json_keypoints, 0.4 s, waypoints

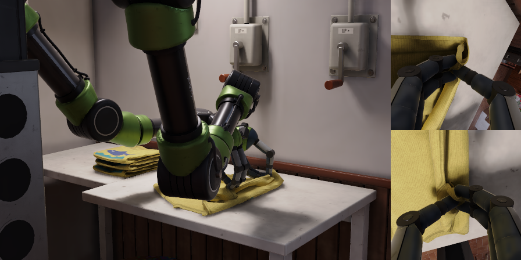R 531 -43 48, 0 -18 -98, -4 -98 18, 0, tips 0 -4 140, 12 6 144, -12 6 144. L 708 -35 33, 19 -61 -77, 22 -74 64, 0, tips 0 4 140, 12 -6 143, -12 -5 143. Base. Camera -561 -830 431, 76 62 -18, 63 -77 -1
{"right": {"points": [530.4, -21.1, 165.7, 531.2, -32.7, 45.9, 530.5, -52.3, 49.4], "thumb": [0.0, -4.0, 139.6], "index": [11.5, 6.3, 144.0], "middle": [-11.5, 6.3, 143.9]}, "left": {"points": [684.8, 38.3, 124.9, 710.1, -42.1, 38.9, 705.6, -27.4, 26.1], "thumb": [0.0, 4.5, 140.1], "index": [11.5, -5.7, 143.3], "middle": [-11.5, -5.4, 143.1]}, "base": [0.0, 0.0, 0.000]}

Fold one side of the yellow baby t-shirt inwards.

{"right": {"points": [531.8, 3.5, 165.5, 532.7, -8.1, 45.7, 531.9, -27.7, 49.3], "thumb": [0.0, 18.0, 125.4], "index": [11.5, -14.5, 132.6], "middle": [-11.5, -14.5, 132.6]}, "left": {"points": [684.5, 44.1, 123.6, 709.7, -36.3, 37.6, 705.2, -21.6, 24.9], "thumb": [0.0, -17.3, 125.7], "index": [11.5, 14.3, 132.2], "middle": [-11.5, 13.1, 132.6]}}
